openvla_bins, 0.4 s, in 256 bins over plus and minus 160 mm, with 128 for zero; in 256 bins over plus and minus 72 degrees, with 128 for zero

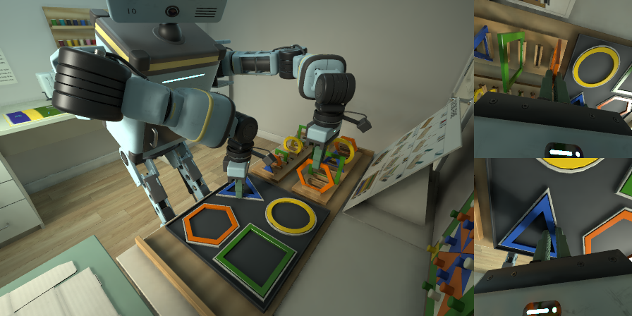R 9 101 654, 1 86 52, -18 51 -84, 12. L 229 15 621, 0 86 52, -65 39 -65, 5. Base. Camera 1253, -1 -86 -51

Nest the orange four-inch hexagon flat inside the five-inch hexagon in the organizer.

128 127 127 128 128 128 60 119 102 117 133 111 118 0 128 128 128
